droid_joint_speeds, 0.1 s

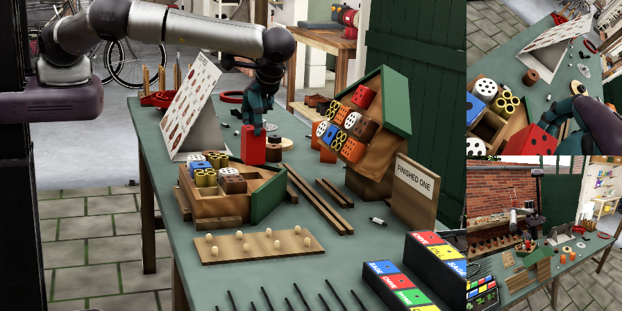R joints 70 74 70 59 -31 92 -108, 497 -297 193, 0 0 -100, 0 100 0, 43, tips 15 16 125, 24 74 125, 6 74 125, -10 43 56, -22 42 51. Torso joints 784. Base. Camera 119 -1604 561, 23 92 -31, 97 -24 2

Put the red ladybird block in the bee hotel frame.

[0.01, 0.13, -0.10, 0.06, -0.06, -0.16, -0.07, 0.71, 0.000, 0.000, 0.000, 0.000, 0.000, 0.000, 0.000, 0.000, 0.000, 0.000, 0.000, 0.000, 0.000, 0.000, 0.000, 0.000, 0.000, 0.000, 0.00]
